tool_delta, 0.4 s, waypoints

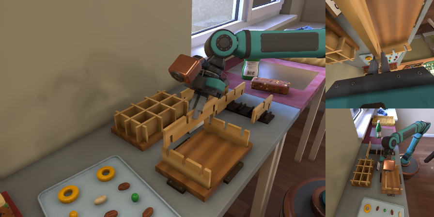R 79 386 626, -39 81 -43, 74 0 -67, 8. Camera 1488, -2 50 87, 100 4 0

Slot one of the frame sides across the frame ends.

R497500511500499500492
